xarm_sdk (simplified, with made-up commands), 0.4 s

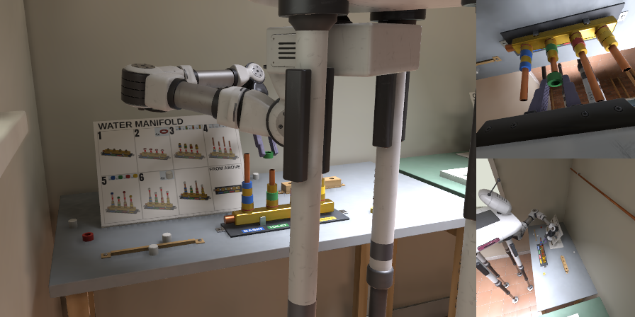R 457 -185 1013, -48 26 -84, -47 -88 0, 26. Base. Camera -281 757 1292, 65 -72 -24, -75 -66 -2
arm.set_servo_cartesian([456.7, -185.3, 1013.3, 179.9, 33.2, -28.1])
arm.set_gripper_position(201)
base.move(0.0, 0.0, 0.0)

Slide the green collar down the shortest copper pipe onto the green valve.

arm.set_servo_cartesian([435.3, -172.7, 993.8, 179.9, 33.2, -28.1])
arm.set_gripper_position(0)
base.move(-0.1, -0.2, 0.0)
